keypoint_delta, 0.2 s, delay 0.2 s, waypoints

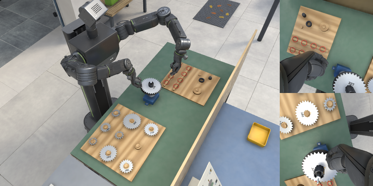R -20 1094 948, 90 44 -6, -43 90 9, 0, tips 19 61 88, 15 68 105, 2 68 107, -8 27 57, -17 28 51. L 149 1062 1016, -71 57 -41, -50 -82 -28, 0, tips 20 -62 87, 18 -69 106, 3 -70 105, -8 -27 57, -17 -29 51. Base. Camera 1259, -3 78 63, 100 4 0

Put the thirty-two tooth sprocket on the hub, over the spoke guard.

R470495500500500500500500500t501500500i504499502m500500500r500500501l501500500 L499500500498497498503504500t501499500i500501500m500499499r500500500l500500500 B500500500
